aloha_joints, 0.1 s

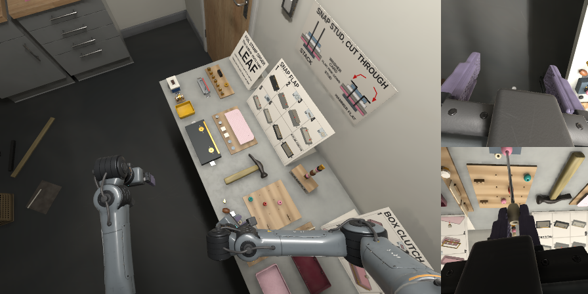R joints 15 23 -84 105 0 -106 -38, 231 -85 212, 24 -41 -88, 87 50 0, 16. L joints -2 -1 3 102 -2 -100 -1, 420 260 264, 0 0 -100, 0 -100 0, 94. Torso joints 756. Base. Camera 215 -9 1043, 36 -6 -93, -17 -99 0
[-0.035, -0.009, 0.051, 1.786, -0.040, -1.750, -0.012, 1.00, 0.262, 0.408, -1.473, 1.833, -0.007, -1.844, -0.669, 0.18, 0.756, 0.000, 0.000, 0.000]

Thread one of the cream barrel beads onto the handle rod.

[-0.035, -0.009, 0.051, 1.786, -0.040, -1.750, -0.011, 1.00, 0.263, 0.405, -1.479, 1.811, -0.009, -1.825, -0.662, 0.00, 0.756, 0.000, 0.000, 0.000]
